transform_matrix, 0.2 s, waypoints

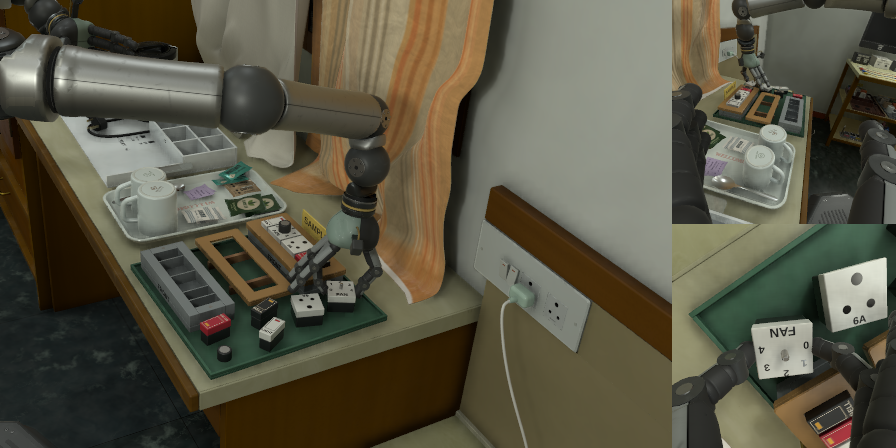R 516 -538 46, -19 -2 -98, -68 72 12, 42, tips 0 -31 144, 23 88 140, 0 29 146, -23 88 140. L 511 106 284, -19 -98 -7, -98 18 10, 126, tips 0 76 145, 23 -74 147, 0 -74 147, -23 -74 147. Camera -506 -1253 927, 69 50 -52, 62 -78 8
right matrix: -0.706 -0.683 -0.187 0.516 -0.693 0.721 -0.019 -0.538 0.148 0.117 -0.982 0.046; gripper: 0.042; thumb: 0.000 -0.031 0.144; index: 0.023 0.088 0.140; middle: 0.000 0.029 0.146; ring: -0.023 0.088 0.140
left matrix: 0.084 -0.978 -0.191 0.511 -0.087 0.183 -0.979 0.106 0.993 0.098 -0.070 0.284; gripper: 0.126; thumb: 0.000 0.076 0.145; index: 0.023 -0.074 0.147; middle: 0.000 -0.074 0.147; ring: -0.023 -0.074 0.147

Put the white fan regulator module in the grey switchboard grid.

right matrix: -0.706 -0.683 -0.187 0.516 -0.693 0.721 -0.018 -0.538 0.147 0.117 -0.982 0.050; gripper: 0.027; thumb: 0.000 0.003 0.131; index: 0.023 0.086 0.141; middle: 0.000 -0.019 0.121; ring: -0.023 0.086 0.141
left matrix: 0.083 -0.978 -0.190 0.511 -0.087 0.183 -0.979 0.106 0.993 0.098 -0.070 0.284
